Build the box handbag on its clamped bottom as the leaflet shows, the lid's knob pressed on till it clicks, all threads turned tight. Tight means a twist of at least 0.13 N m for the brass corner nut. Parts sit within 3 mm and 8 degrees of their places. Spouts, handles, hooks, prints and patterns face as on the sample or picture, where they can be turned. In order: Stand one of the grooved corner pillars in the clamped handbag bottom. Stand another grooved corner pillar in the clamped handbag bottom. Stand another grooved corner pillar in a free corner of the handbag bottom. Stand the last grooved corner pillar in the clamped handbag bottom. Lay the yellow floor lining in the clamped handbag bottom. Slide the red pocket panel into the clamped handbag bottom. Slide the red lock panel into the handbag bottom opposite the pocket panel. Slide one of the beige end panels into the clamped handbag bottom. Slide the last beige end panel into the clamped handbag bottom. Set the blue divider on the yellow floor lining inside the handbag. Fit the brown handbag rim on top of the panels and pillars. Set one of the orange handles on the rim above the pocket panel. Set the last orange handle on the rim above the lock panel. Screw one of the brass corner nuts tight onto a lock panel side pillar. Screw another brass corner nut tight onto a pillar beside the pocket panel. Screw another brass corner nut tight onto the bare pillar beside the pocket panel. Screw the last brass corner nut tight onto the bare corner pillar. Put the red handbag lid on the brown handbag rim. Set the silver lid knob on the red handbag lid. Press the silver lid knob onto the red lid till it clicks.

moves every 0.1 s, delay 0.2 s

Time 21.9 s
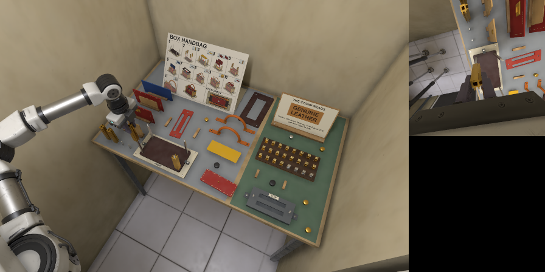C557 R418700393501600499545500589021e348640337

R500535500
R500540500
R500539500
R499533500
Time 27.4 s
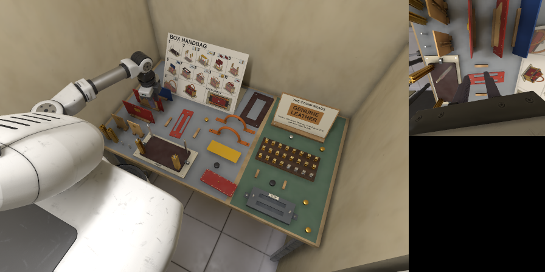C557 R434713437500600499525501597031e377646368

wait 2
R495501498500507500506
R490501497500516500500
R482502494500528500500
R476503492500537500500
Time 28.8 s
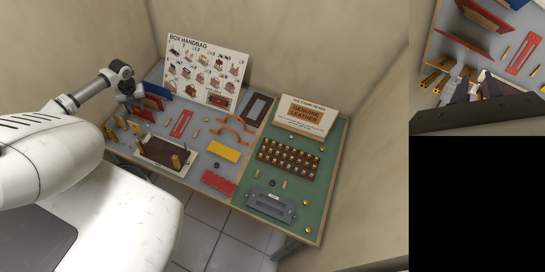C557 R411716429500600500600500508037e364653352

R471504490500546500500
R471504490500546500500
R471504490500546501500
R470505490500546501500
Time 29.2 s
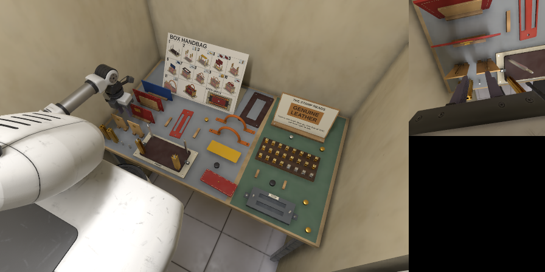C557 R399717426500600499584499446037e359656344

R470505490500547500500
R470504490500547500500
R471504490500546501500e494510482
R472504490500545501500
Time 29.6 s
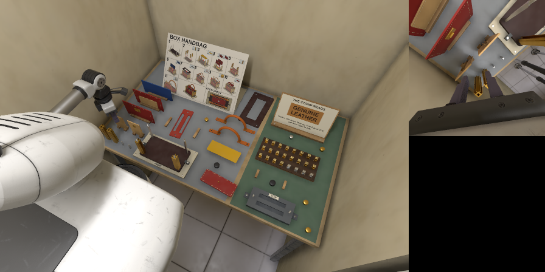C557 R388719422500600499541499409037e357658338

R475504492500540500500
R478502493500534500500
R484502495500525500500
R490501497500517501500
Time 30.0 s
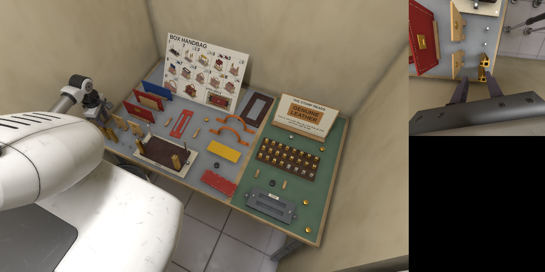C557 R377721418500600500481500402037e355662331

R495501498500508501500
hold
hold
hold
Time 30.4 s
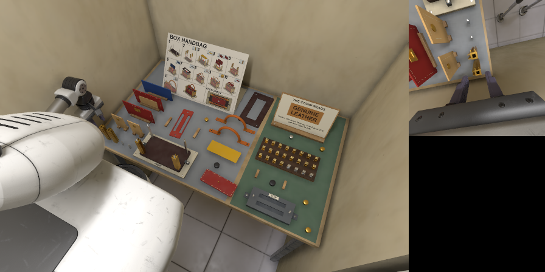C557 R372721417499600500455499410037e354662329

hold
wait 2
R501507501499502499500
R501514501499503499500
R501520500
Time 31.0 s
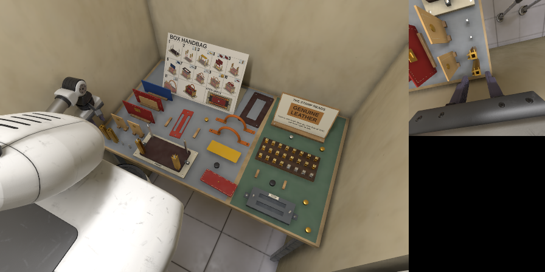C557 R372721417499600500456499410037e354662329

R500521500500501500500
R500519500
R500515500
R500508500
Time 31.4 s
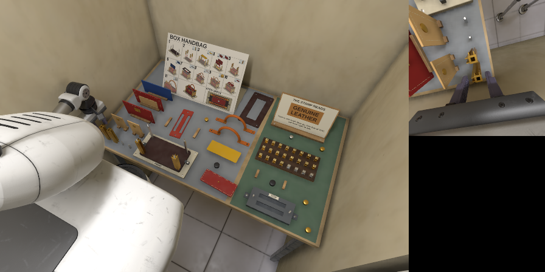C557 R373730417500600499453499412037e354666330

hold
R500500500
R500500500500500500462
hold
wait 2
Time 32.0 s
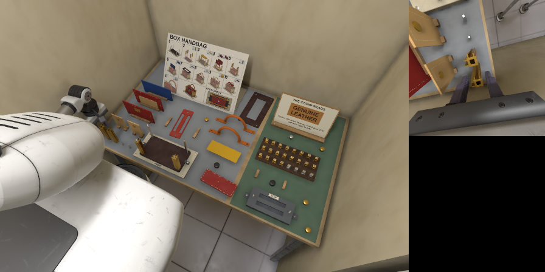C557 R373732417500600499453499412037e354667330

hold
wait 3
R500490500
R500478500
R500461500
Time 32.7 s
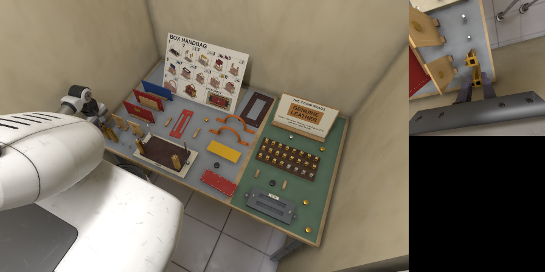C557 R373732417500600499453499412021e354667330

R502449500500501500500
R507442499500506500500
R515443499500512500500
R526451498500520500500
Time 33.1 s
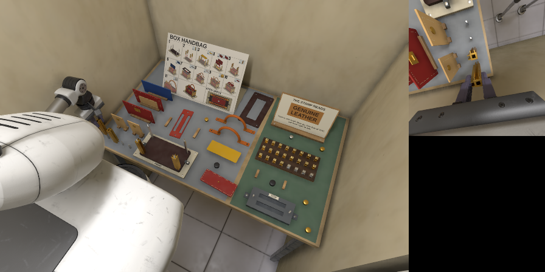C557 R373715417500600499452499412021e355657330

R536461497500528500500
R546474496499536500500
R552484495499541500500
R554490495500543499500
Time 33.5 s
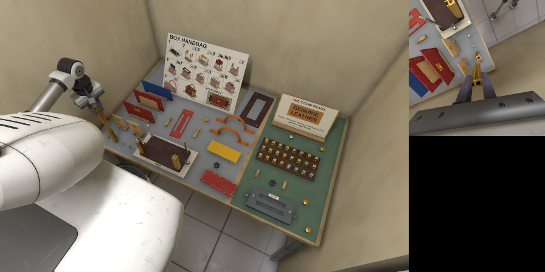C557 R382698416500600500431499427021e356650331

R555490495500543499500e508489518
R554490495500542499500e510485520
R552490495500541500500e511489523
R546492496500536499500
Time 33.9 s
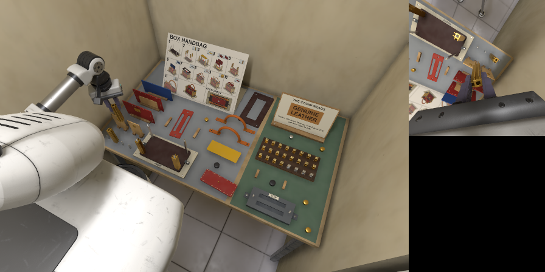C557 R404692414500600499402500479021e359648338

R539495497499531499500
R529503498499523499500
R521511498500517500500
R511516498500509500500
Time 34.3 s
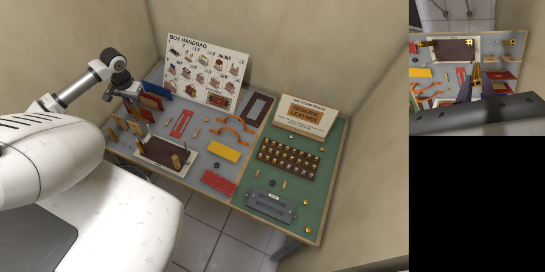C557 R423689412500600499405500530021e363645347

R504516499
R501511500
R500504501500500500500
R500500500
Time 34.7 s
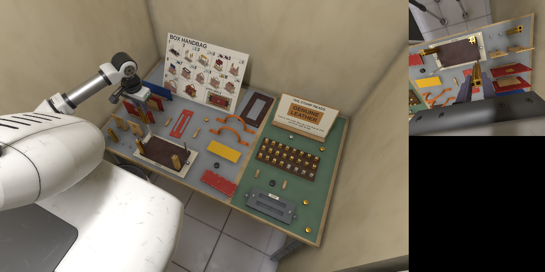C557 R428694411500600498411500545021e364649351

hold
R500500500
hold
hold
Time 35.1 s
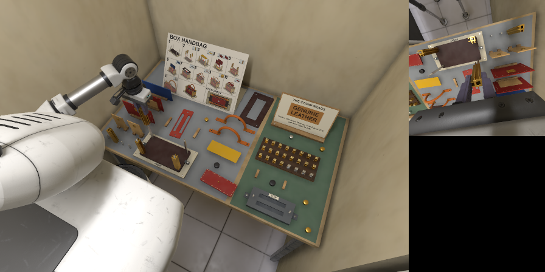C557 R429695411500600498411500545021e364649351

hold
R499504500501500500500
R498508500
R498512500
R499513500
R500515500
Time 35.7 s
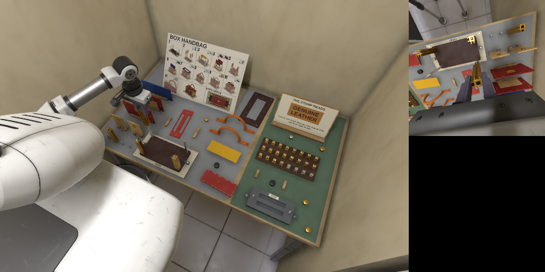C557 R428698411500600499411500545021e364650350

R500518500
R500526500
R499535500500500501500
R500540500
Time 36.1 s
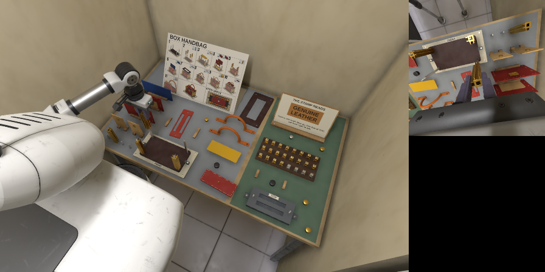C557 R428704411500600499411500545021e363654350

R500540500
R499533500
R499525500
R499517500
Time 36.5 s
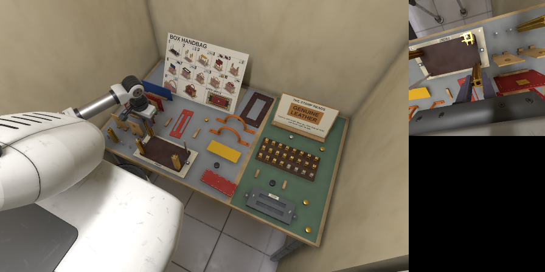C557 R428722411499600499411500545021e362662351

R499511500
R499505500
R499502500
hold
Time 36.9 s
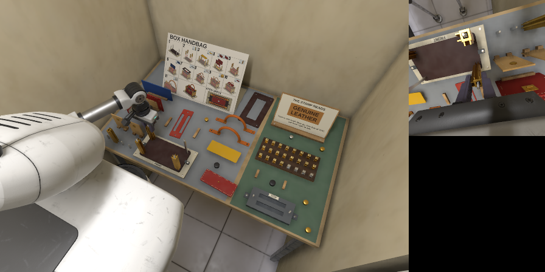C557 R428727411499600499411500545021e362665351

hold
R499501500500500500511
hold
hold
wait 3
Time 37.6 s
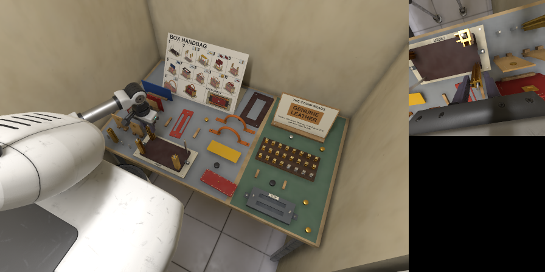C557 R428727411499600499411500545032e362665351

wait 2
R500489500
R500478500500499500506
R498468500500498500500
R495465500500495500500
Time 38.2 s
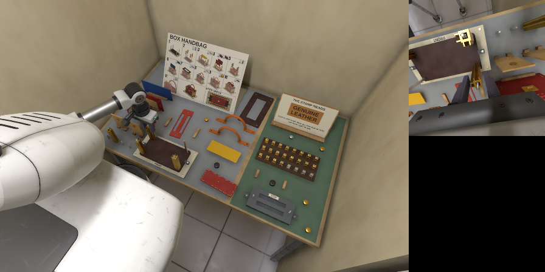C557 R428726411499600499411500545032e362664351

R487474500500487500500
R478487500500478500500
R467498500500469500500
R459503501500461500500
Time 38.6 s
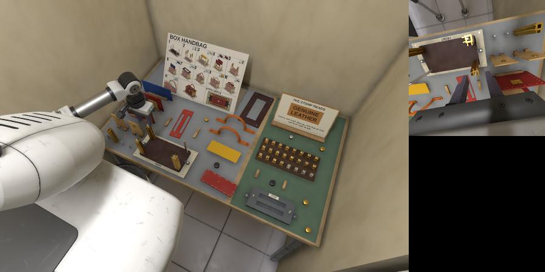C557 R424713411499600499406500533038e361657347

R455505501500457500500
R455505500500456500500
R455505500500456500500
R455505500500456500500
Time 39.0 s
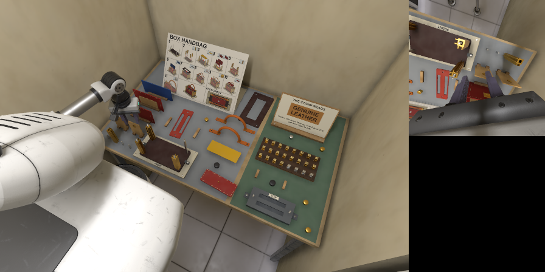C557 R410713412500600499401500487038e358657339

R457505500500459500500
R462505500500464501500
R470505500500471501500
R478507500501478500500
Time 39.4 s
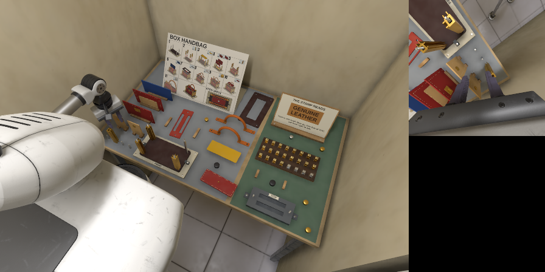C557 R392715412500600499427500432038e355656330

R487511501501487500500
R494514501500494500500
R499510500
hold
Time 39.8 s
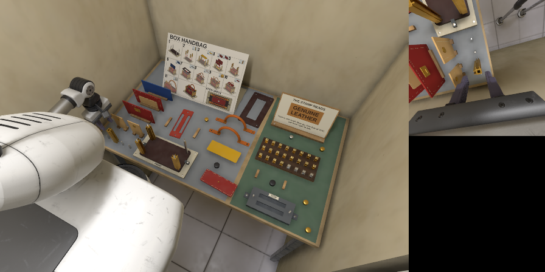C557 R382719412500600500453500412038e354657327

hold
R500500500
hold
hold
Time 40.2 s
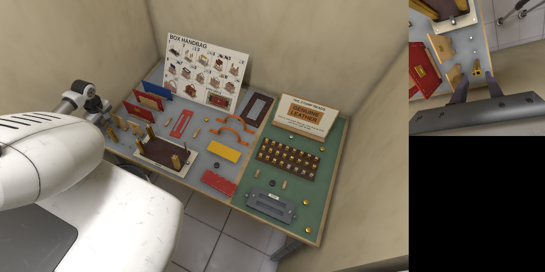C557 R382721412500600499454499411038e354658327

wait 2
R500507500500501500500
R500514500500502500500
R501520500
R501521500
R500519500
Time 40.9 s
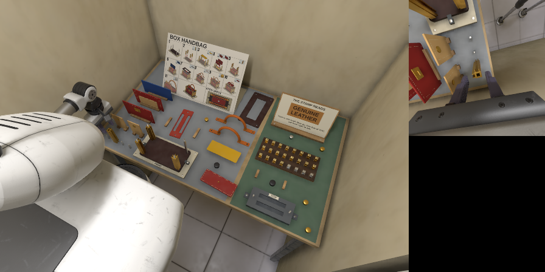C557 R382725412500600500452500412038e354660327

R500515500
R500509500
R500503500
hold
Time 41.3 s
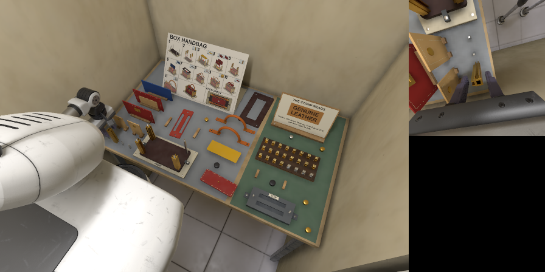C557 R382732412500600499452499412038e354663328

R500500500500500500462
R500500500
hold
hold
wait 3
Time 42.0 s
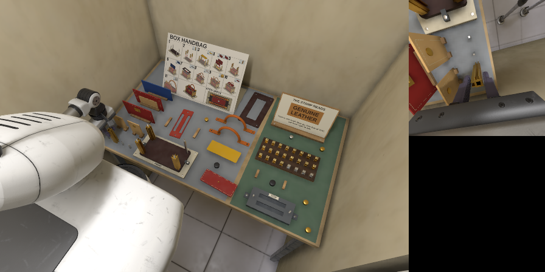C557 R382732412500600499452500412022e354664328

hold
R500488500
R500476500
R500468500
R502469499500498500500
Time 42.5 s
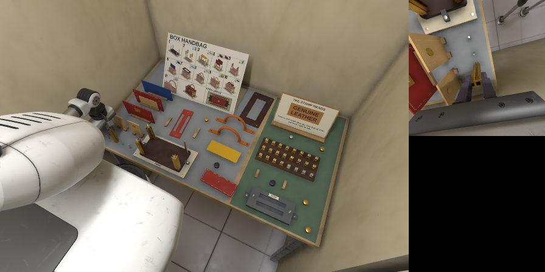C557 R382729412500600499452499412021e354661327

R509476498500491500500
R518485496500481500500
R529489493500470500500e502494505
R538488491500461500500e503490507
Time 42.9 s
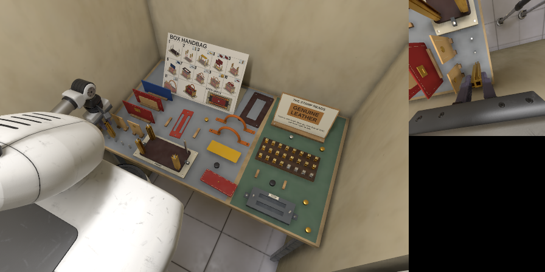C557 R384719412500600500457500410021e354657327

R543486490500456500500
R544486490500454499500
R545486490500453499500
R545486490500452499500
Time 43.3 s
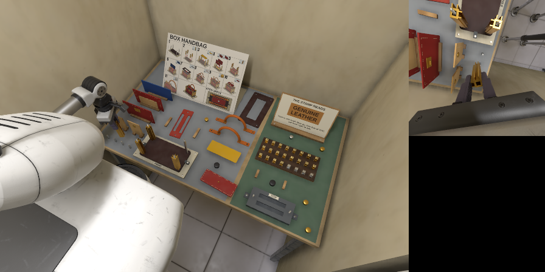C557 R398714408499600500506500400021e356652329

R545485489500452499500
R545485489500452499500
R545486489500452500500e513479519
R545486490499453500500e512488523
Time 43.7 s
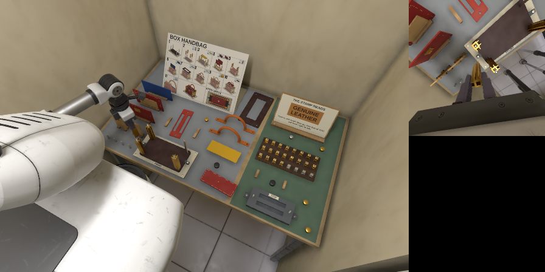C557 R418707403500600500572500431021e360640336

R545486490500453499500e511500527
R545486490500452499500e512499528
R545486489500452500500e513499530
R545486489500452500500e517498532
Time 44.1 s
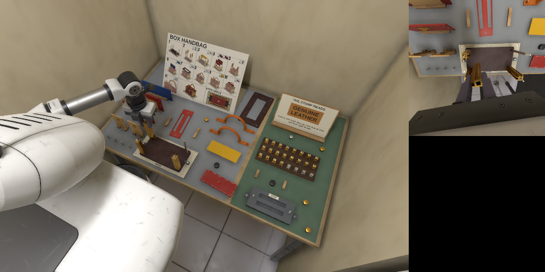C557 R436702399499600500600501490021e365637346

R545486489499453499500e519502534
R543486490499454499500e522499533
R539487491500458500500e522499531
R534490492500463500500e521497526
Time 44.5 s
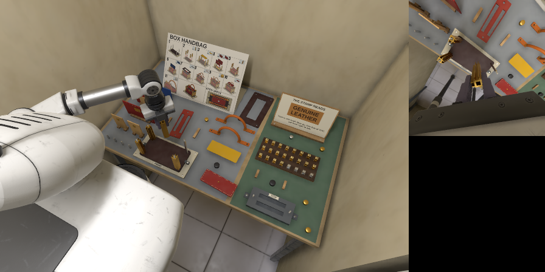C557 R455696394500600499584501554021e373637360

R526493494500472500500e517494518
R518497496500481500500e513491510
R509506498500489500500e507494504
R503512499e501501502
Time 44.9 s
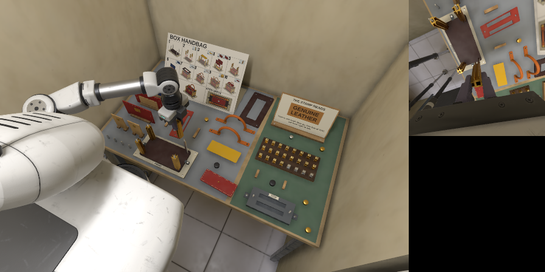C557 R466692391499600500554501584021e380635367

R500510500
hold
hold
hold
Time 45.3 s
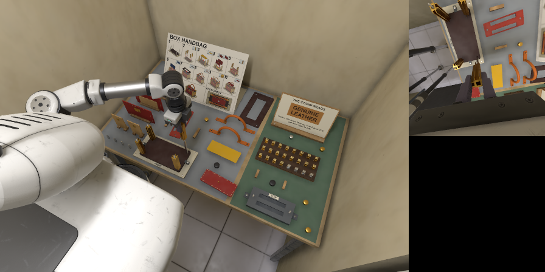C557 R469696390499600500545501589021e382635368

R500500500
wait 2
R499504500
R497508500
R497512500
R499513500
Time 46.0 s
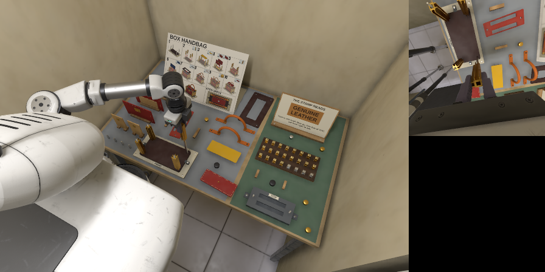C557 R468697390499600500545501589021e381635368

R500515500
R500517501
R500526500
R500535500
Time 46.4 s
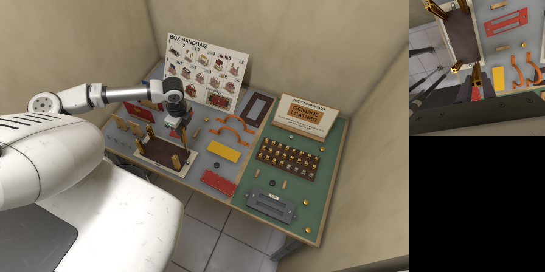C557 R468703391499600500545500589021e381638369

R500540500
R500539500
R500533500500499500500e499518507
R500525500
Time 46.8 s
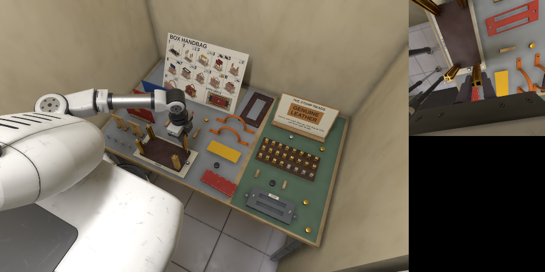C557 R468718391499600500545501589021e382643372

R500517500
R500511500
R500506500
hold
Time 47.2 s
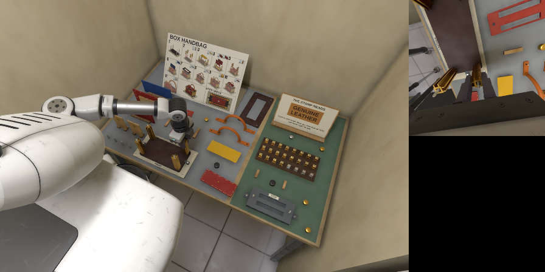C557 R468726391499600500545501589021e382648374

hold
R499501500500500500511
hold
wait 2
R500500500
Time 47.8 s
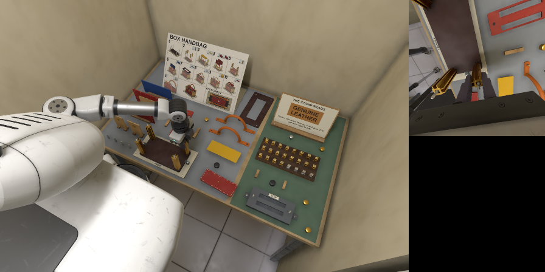C557 R468727390499600500545501589031e382648374

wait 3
R500489500
R501477500500500500540
R502472500500500500540
R507477500500501500540
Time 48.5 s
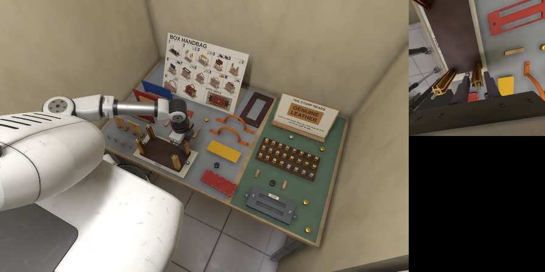C557 R468724391499600500545501589032e382646373

R519493502500501500540
R533509504500501500540
R547522505500502500526
R555528505500502500500
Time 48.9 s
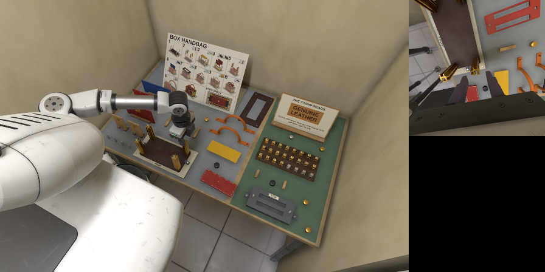C557 R473718391499600500546500589055e388644378

R559530505500502499500e556522538
R558530505500502499500
R552529504500502500500
R542526504500502500500
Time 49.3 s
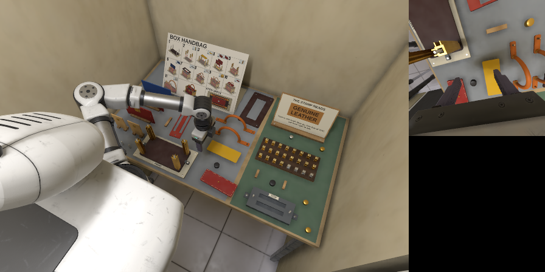C557 R495729393499600500548501588074e411651393

R526523502
R512519501
R503512500
hold
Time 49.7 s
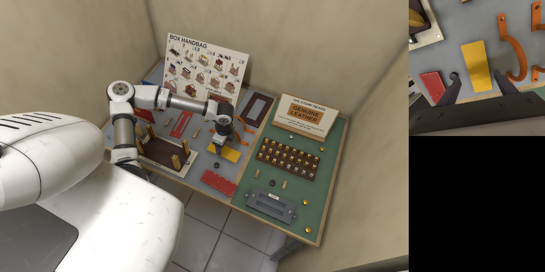C557 R510739394499600499550501587074e423657398

hold
hold
hold
hold
hold
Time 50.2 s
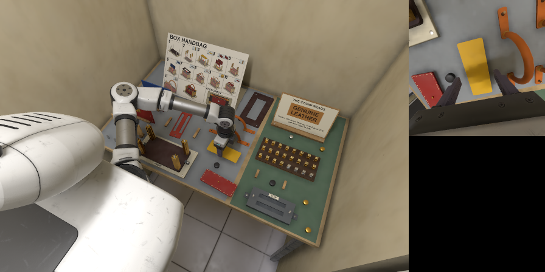C557 R510742394499600499550501587074e424658398

R499510501
R499519502
R499520502
R500514501
R500507500
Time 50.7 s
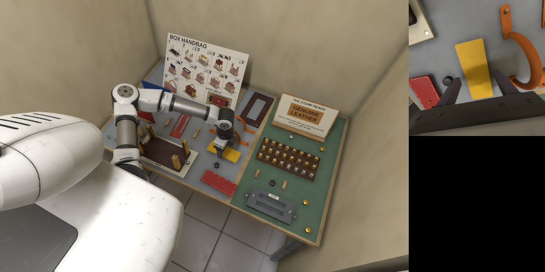C557 R510747394499600499550501587074e425661398

hold
hold
R500500500500500500479
hold
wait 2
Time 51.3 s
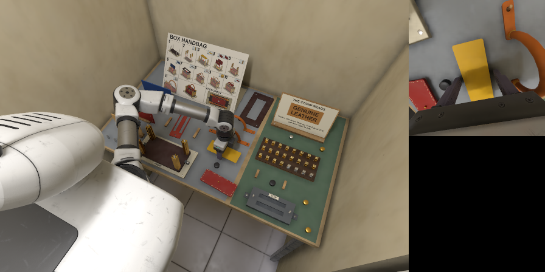C557 R510749394499600499550501587074e425662398

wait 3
R500500500500500500495
hold
hold
R499488500
R497474500
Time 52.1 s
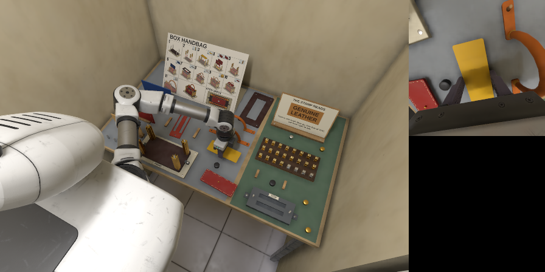C557 R510749394499600499550501587057e425662398

R491457500
R482447499
R469445498500499500500
R458450498e455475478
